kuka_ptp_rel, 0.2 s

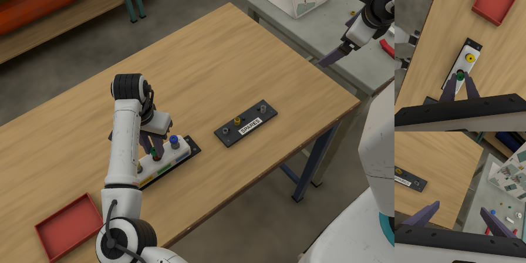R joints 70 70 -40 119 -107 106 22, 466 -388 202, 44 -15 -88, 20 -94 26, 128. L joints 85 21 -70 64 -103 104 164, 583 166 92, 0 0 -100, 83 56 0, 24. Torso joints 331. Base. Camera 126 289 860, 47 -27 -84, -61 -79 -9

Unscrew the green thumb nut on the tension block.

R: PTP_REL {A1 0.02, A2 -0.11, A3 -0.06, A4 -0.10, A5 -0.08, A6 0.03, A7 -0.03}
L: PTP_REL {A1 0.01, A2 -0.07, A3 -0.03, A4 -0.21, A5 -0.01, A6 -0.04, A7 -0.09}
L: GRIP(38.8)
